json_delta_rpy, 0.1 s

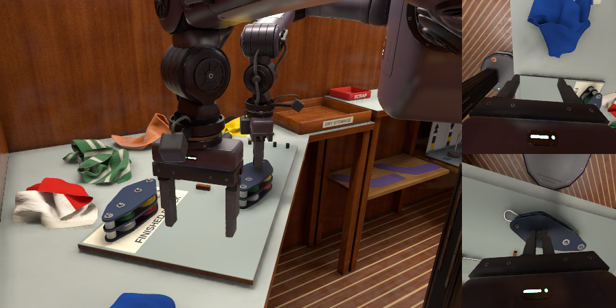R 385 -33 82, 0 0 -100, -35 94 0, 11. L 385 347 147, 0 0 -100, 100 1 0, 79. Base. Camera 223 736 416, 27 -89 -37, -96 -29 0

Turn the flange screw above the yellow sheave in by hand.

{"right": {"grip": 0.20}}
